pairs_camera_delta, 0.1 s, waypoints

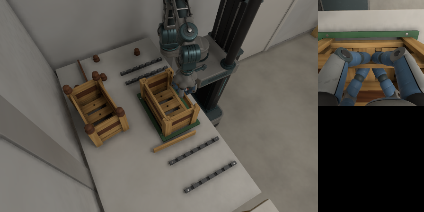R 119 -72 1025, -1 51 86, -31 82 -49, 12, tips 0 -15 157, 15 0 156, 0 16 157, -17 0 157. Base. Camera 979, 1 -51 -86

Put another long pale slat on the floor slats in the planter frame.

position x=+0 y=+23 z=+39 rotation rx=-0.4 ry=-0.3 rz=-0.5 grip=-12 thumb thumb_x=+0 thumb_y=+24 thumb_z=-15 index index_x=-33 index_y=+0 index_z=-24 middle middle_x=-2 middle_y=-35 middle_z=-24 ring ring_x=+36 ring_y=+0 ring_z=-26 | base forward=+0 left=+0 turn_left=+0.0
